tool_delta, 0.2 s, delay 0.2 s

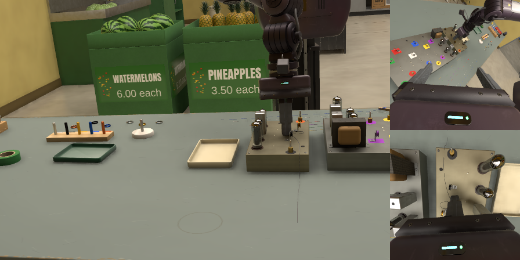R 176 368 1074, -1 98 -20, -100 0 7, 0. L 530 156 1187, -79 58 -18, -48 -41 78, 110. Camera 422, -3 31 95, 100 9 0

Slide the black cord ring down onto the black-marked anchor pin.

R501501497500500502512 L500499501500500500500
